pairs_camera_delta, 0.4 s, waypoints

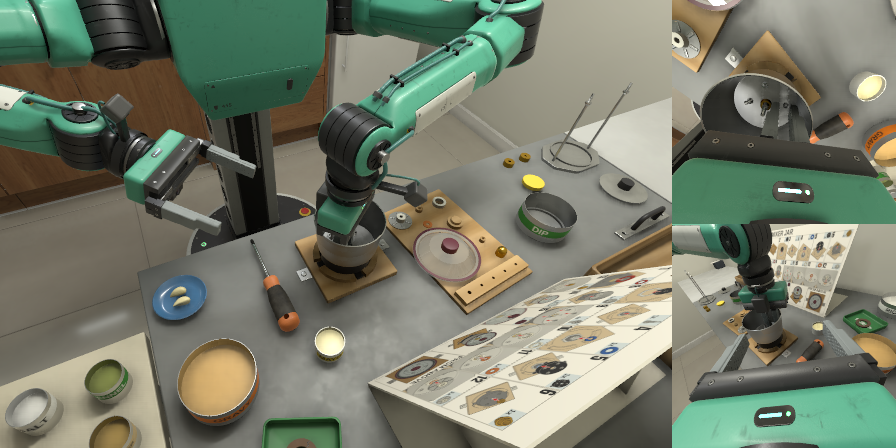R -149 -40 524, 92 38 8, -23 71 -67, 110. L 12 36 613, -6 67 74, -42 66 -63, 15. Base. Camera 550, 6 -67 -74

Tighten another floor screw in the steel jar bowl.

R: position x=+0 y=+0 z=+1 rotation rx=+0.3 ry=+0.1 rz=+0.0 | L: position x=+0 y=+0 z=-1 rotation rx=+3.1 ry=-35.4 rz=-39.0 | base forward=+0 left=+0 turn_left=+0.0
